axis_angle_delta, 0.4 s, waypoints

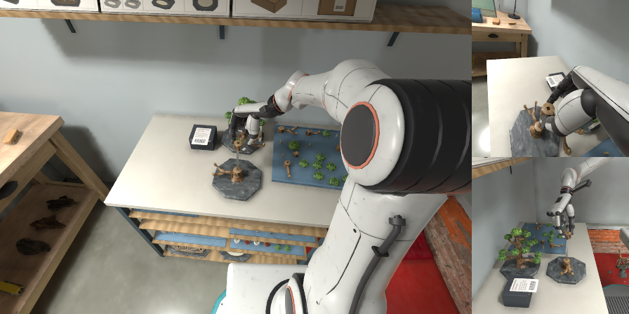R 562 165 234, -23 24 -94, 74 68 -1, 16, tips 21 40 176, 22 90 178, 9 64 89, -15 61 79, -31 59 72. Base. Camera 19 159 786, 65 2 -76, 3 -100 0

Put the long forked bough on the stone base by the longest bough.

position: 0.0 0.0 -1.9; rotation: -0.27 -0.94 -0.23 0.2; gripper: 0.1; thumb: 0.1 1.3 -0.3; index: 0.2 -1.2 -0.3; middle: 0.0 -0.1 0.0; ring: 0.0 0.1 0.0; little: 0.1 -0.1 0.1
base: 0.0 0.0 0.0
